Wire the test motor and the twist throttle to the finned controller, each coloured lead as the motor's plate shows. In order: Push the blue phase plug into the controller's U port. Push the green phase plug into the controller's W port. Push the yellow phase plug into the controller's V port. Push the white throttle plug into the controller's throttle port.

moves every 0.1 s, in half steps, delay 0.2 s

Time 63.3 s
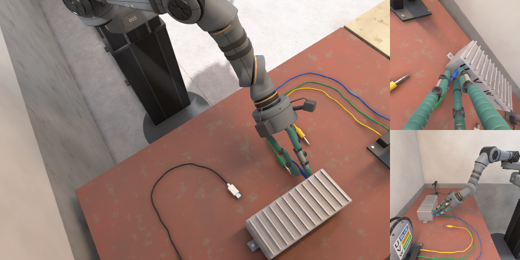C561 R540680309541562434533422447026e478587373

R482474531498504500500
R470468542
R459464556498504500500
R450466567498506500500
R448470571498506498500
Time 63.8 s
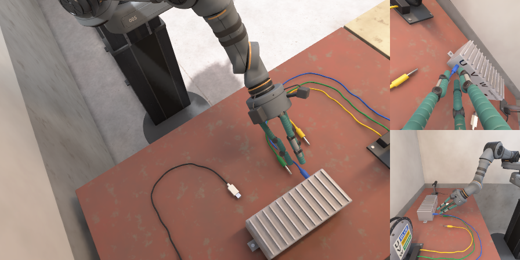C561 R533673318540561432531421447026e475578380

R451478565
R461492552498504500500
R470500538498506502500
R481504523
R491504513500502500500
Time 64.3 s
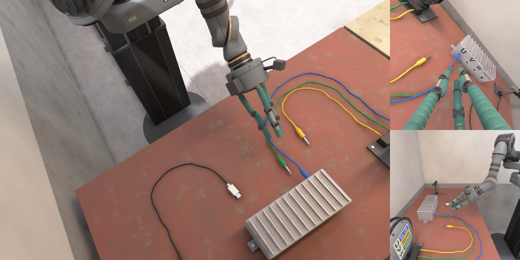C561 R522668334538560429528420447026e471571392

hold
hold
hold
hold
R502510492
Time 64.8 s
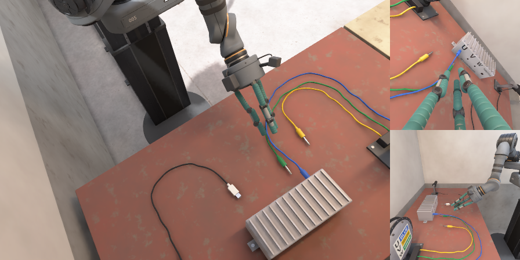C561 R521669336537560429528420447026e471571393

R501522482
R500534472
R498542464500498500500
R494546460
R492544462
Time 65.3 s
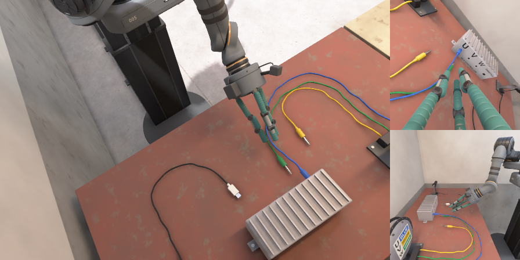C561 R521675330537560429528420447026e472578389

R496536472
R501528482
R508518492
R512512497
R518508499
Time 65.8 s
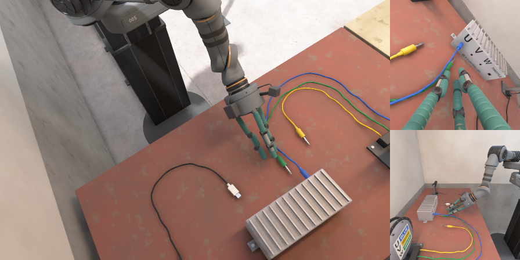C561 R521684323538560429528420447026e472586383

R522506501
R522506499
R520508497
R516508493
R510510493
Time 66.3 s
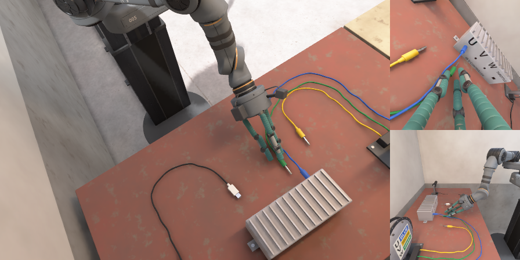C561 R526686323538560429528420447026e476589383

R506510494
R502506496
R502504498
hold
hold
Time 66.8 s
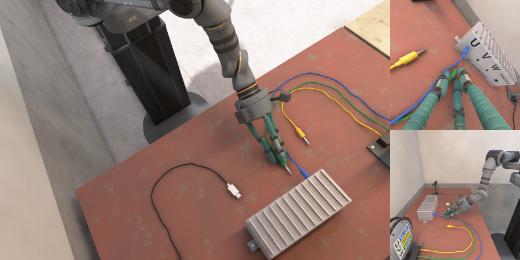C561 R528688322538560429528420447026e477591382

R502504498500500500474
R502506498
hold
hold
hold
R500500498
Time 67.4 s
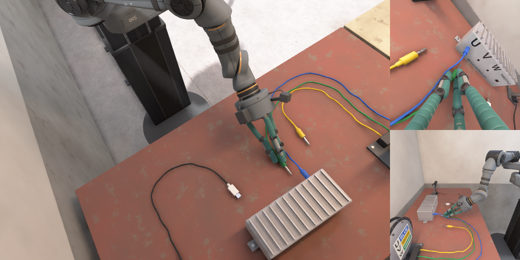C561 R528688322538560429528420448017e477592382

R500488496500498500500
R498472496
R496452494502498500500
R489440489500498500500
R472442465500496500500
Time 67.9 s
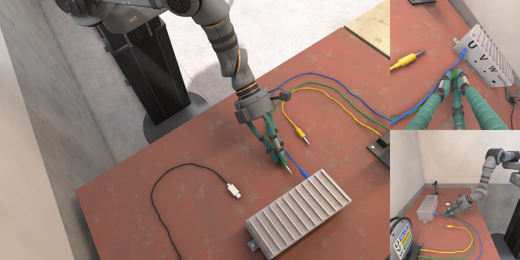C561 R527683321539560430529420448016e475586381

R455456442500496500500
R442478429502496500500
R442500431
R457520448500496500500
R474534469
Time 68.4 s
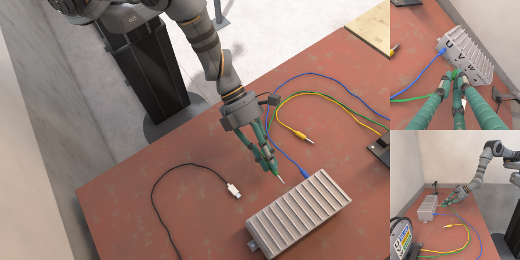C561 R515674307541560431531420448016e462578372

R487530485
R494518492
hold
hold
hold
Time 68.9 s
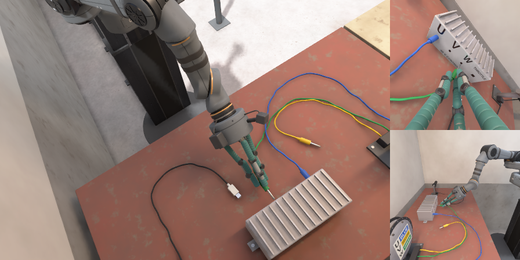C561 R511679302541560432531420449016e459584368

hold
hold
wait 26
R502502496498498498500
R506502492
R507502488
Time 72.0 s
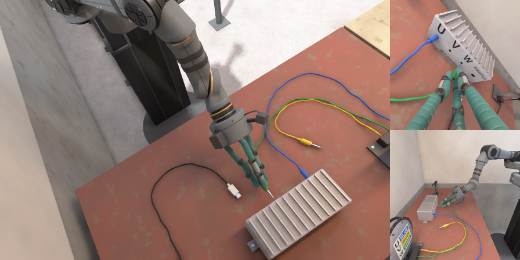C561 R512679302542559431531420450016e459584368

R509500485
R511500483e498508492
R513498481
R511498481
R511496481
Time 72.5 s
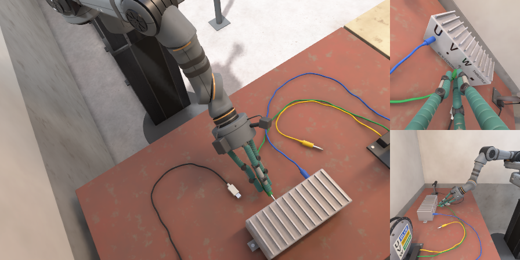C561 R514680298542559431531419450016e459586366

R513496481
R513494481
R515494477
R519494473
R520494471
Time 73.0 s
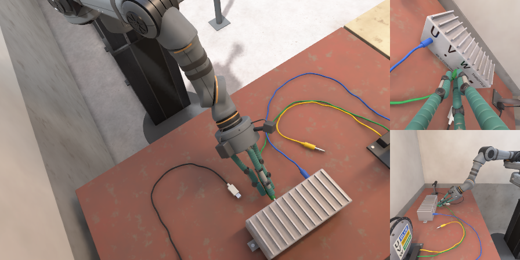C561 R515680295542561432532421448016e460586364

R518494471
R517492477
R515492481
R511494485
R506496494
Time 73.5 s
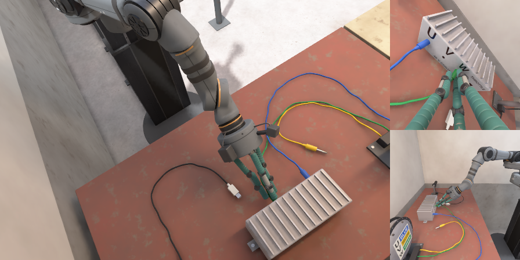C561 R516680294541561433532421448016e461586362

R502496498
R500498502
R500498504
hold
R498500504
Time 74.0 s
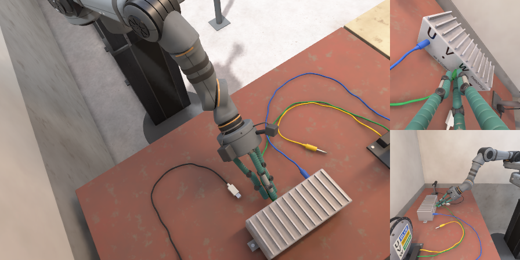C561 R516680294542559431531419450016e460587363

hold
hold
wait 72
R498500504500500500510
hold
hold
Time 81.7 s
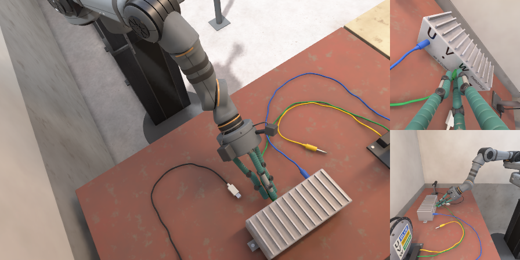C561 R516680294542559431531419450016e460587364

hold
R500500500500498500500
R496494506500494500500
R493486518500488500500
R492478536500482500500
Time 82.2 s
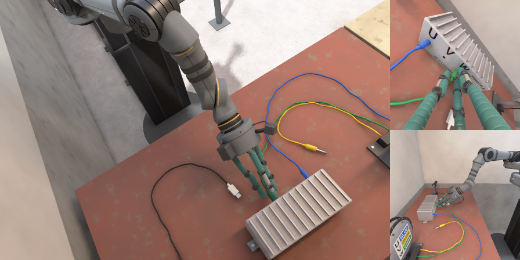C561 R516680294543559431532419451026e459587364

R501476552502476500500
R530484566502474500500
R558496577500474502500
R575504582500474502500
R575506582500474500500
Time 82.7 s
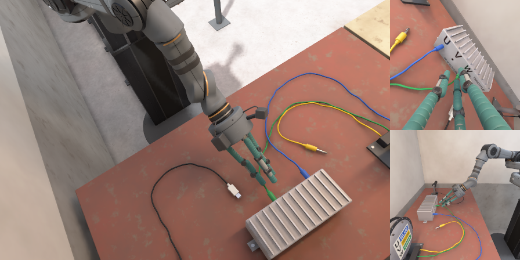C561 R519675307555559441540419457026e456582369

R566510576500474500500
R560514571500474500500
R551518557502476500500
R538520544502478500500
R522514527500484500500
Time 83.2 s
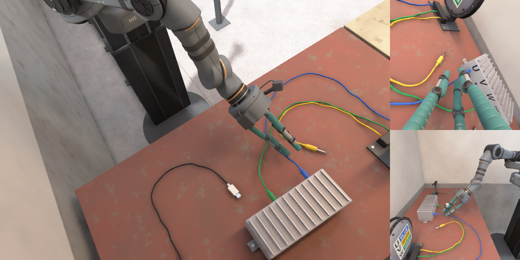C561 R538677328567559455550419469026e463584375

R511506513500490500500
R504504506
hold
hold
hold
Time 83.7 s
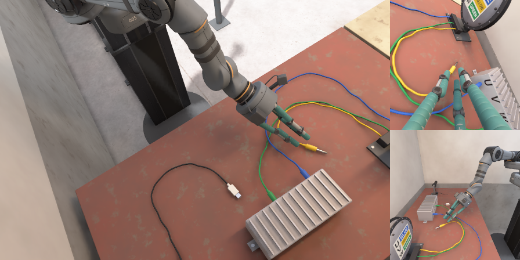C561 R542680333571559462553420474026e464586375

R508502496
R518510491
R525518489500498500500
R527526488
R522526491500498498500
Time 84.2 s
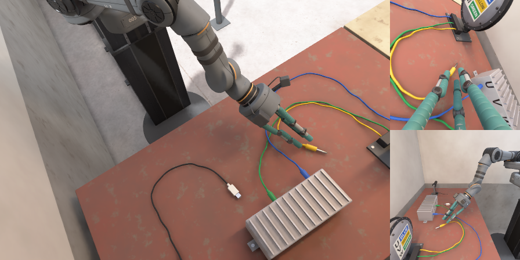C561 R545682331571559463554420474026e466589373

R512526495
R506518496
R504510498
R502506500
hold
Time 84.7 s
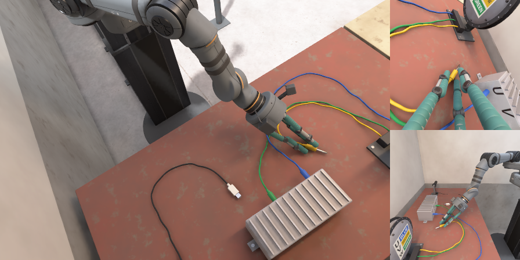C561 R549687330572559463553419475026e468595372

hold
R502506500500500502474
R502508500
hold
R500506496502500500500
R500504498
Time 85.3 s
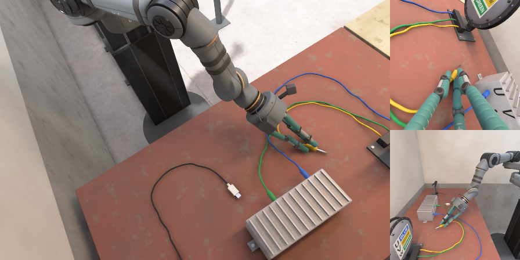C561 R549688330572559463553419475017e469595372

R500502498
R498492496500506500500
R496478494500514500500
R494458494498520500500
R487444489498524500500
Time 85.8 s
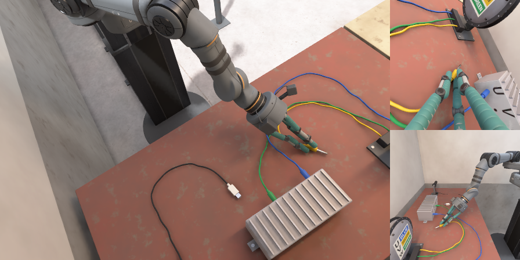C561 R549686329571559461552419472016e469593373

R471444476500526500500
R452452461500528500500
R435468447500528500500
R427486442500528500500
R429502444500528500500
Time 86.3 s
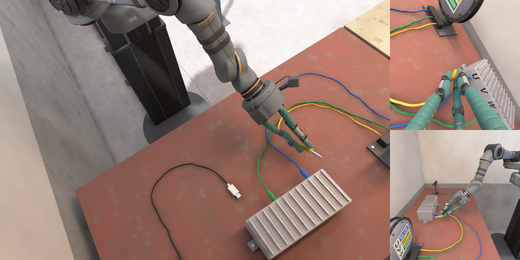C561 R539673321560559445544419460016e466581376

R437512449498526500500
R454524462498524502500
R469532476500522502500
R483526487500518500500
R492516494498512500500
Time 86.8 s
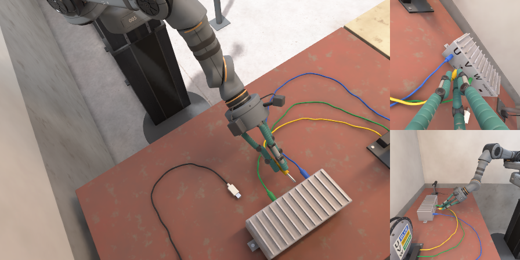C561 R524677310546559434534419451016e465583373

R496506498
hold
hold
hold
hold
hold
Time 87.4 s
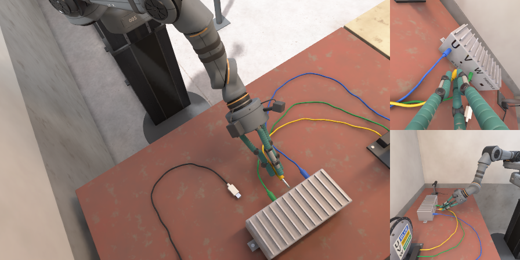C561 R523680309542559431531419450016e467585373

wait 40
R504500496500498500500
R508500494500496500500
R509500489
R511500487
R511500483
R513500481
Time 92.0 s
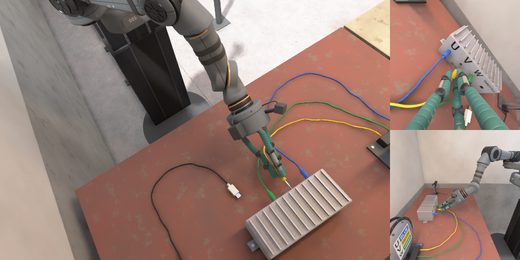C561 R525680307543559432532419451016e467586372

R511500483
R509498487
R509496485500500498500
R511494483
R511494483
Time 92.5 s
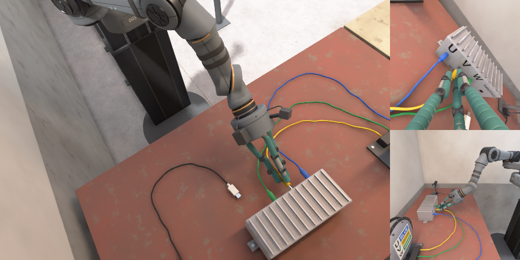C561 R527680304543560432532420450016e468587369

R513492481
R517492477
R519494473
R519494473
R517494475
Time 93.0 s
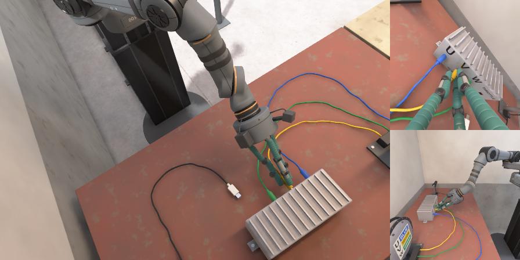C561 R528680301542561433533420449016e469587368

R515492479
hold
R511494485
R506496494
R502498498
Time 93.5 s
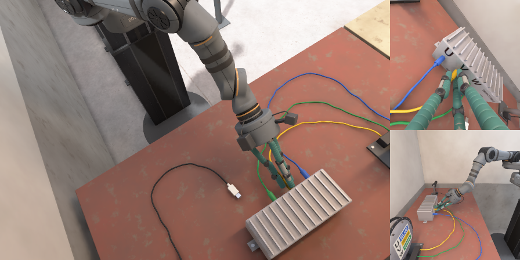C561 R528680301542561433533421449016e469587367

R500498502
R500498504
R500500504
hold
hold
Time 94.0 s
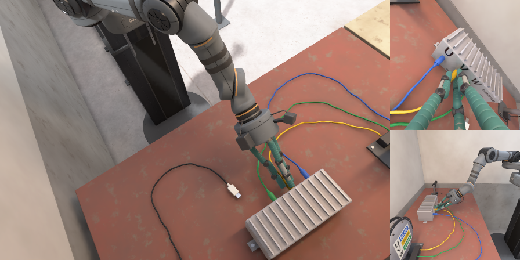C561 R528680301543559432532419450016e469588368

hold
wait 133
R498500504500498500515
hold
hold
hold
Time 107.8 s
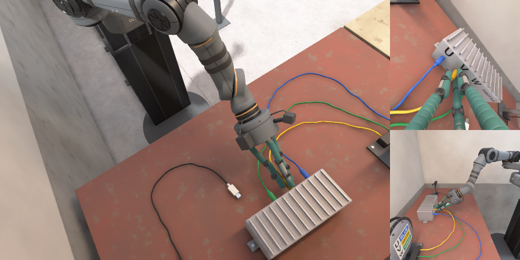C561 R528680301544558432532419451022e469588368

R500500500
R496494506
R491488515
R477478525500498500500
R462470530498496498500
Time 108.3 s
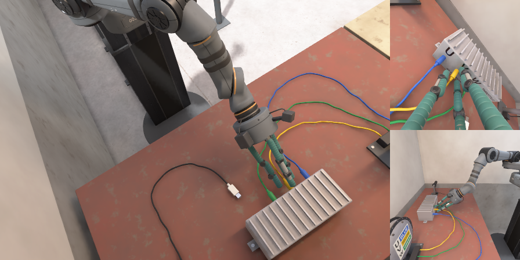C561 R527678303544559432532419451031e468586369

R436468530498496498500
R409472523498496498500
R397476518498494498500
R393478516
R399482516500496500500
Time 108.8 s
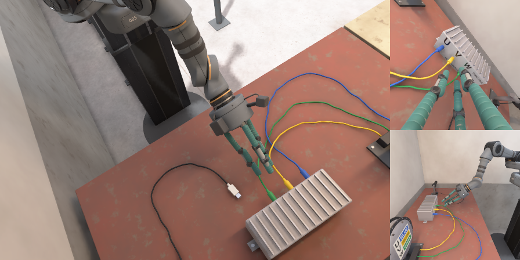C561 R508671310547556432533417454031e453577373

R405488515500494500500
R419498512500494498500
R434504510500496498500
R458506506
R478504505498498500500
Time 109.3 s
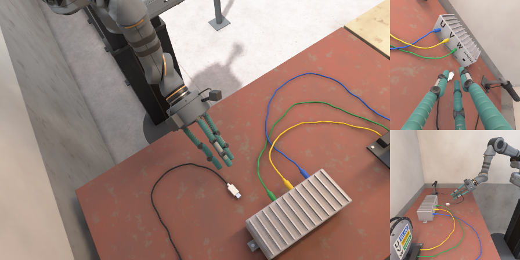C561 R485668314551555434534417456031e437572373

R492502502
R496502500
hold
hold
R504508494
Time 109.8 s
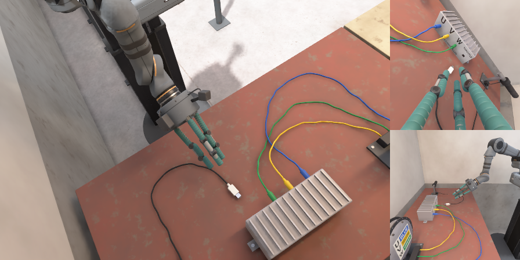C561 R482669314551555434534416457031e435572373

R507516486
R513524479
R517530473
R520538467502498500500
R522544463
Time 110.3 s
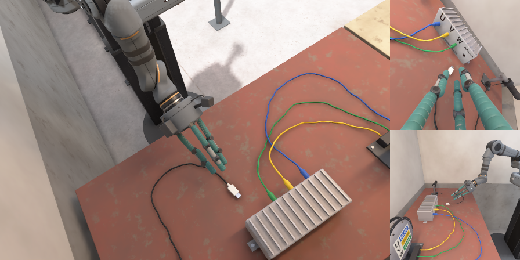C561 R485674310551555434534416457031e436577370

R518544465
R517540473
R511534481
R507528490
R504520494
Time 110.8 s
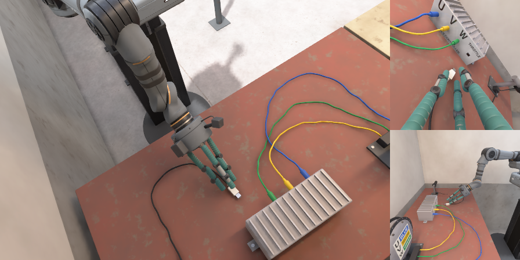C561 R489684302552555435534417457031e439589363

R502512498498498500500
hold
hold
R502504500502500500469
hold
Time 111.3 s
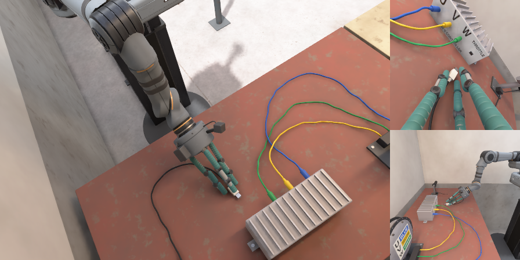C561 R490687301552554434535416458031e439592362

hold
hold
hold
hold
R500492498500502500500
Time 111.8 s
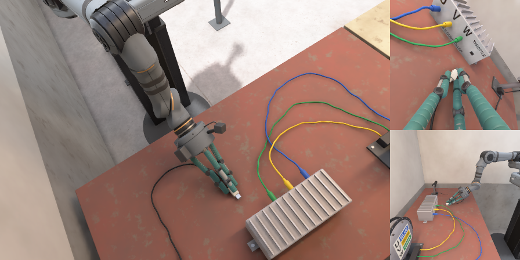C561 R490688301553555435535416458021e440592362

R504482496500504500500
R509470489500508500500
R517464483500510500500
R529470472500510500500
R538480464500510500500
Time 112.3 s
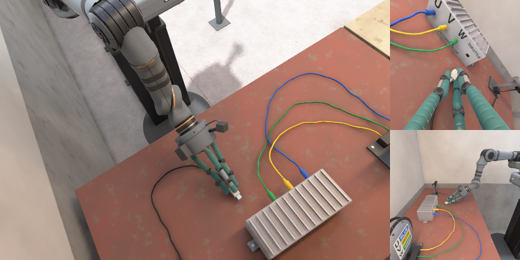C561 R492682299549555433532416456021e442587363

R536490462500508500500
R528496470498508500500
R515498481498506500500
R507498490
R502500494500502500500
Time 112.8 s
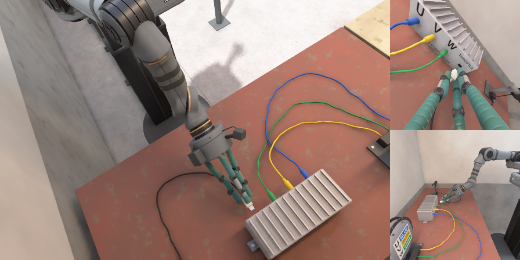C561 R500679291544555429529416454021e448587362

hold
hold
R500500502
hold
hold
hold
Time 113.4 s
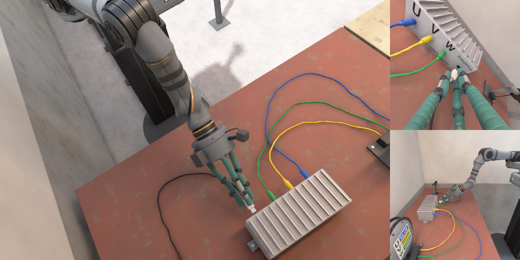C561 R500679290544555429529416454021e448587361

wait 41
R502500496500498500500
R503500490500496500500
R505502488
R507500486
R509498485
R509496485
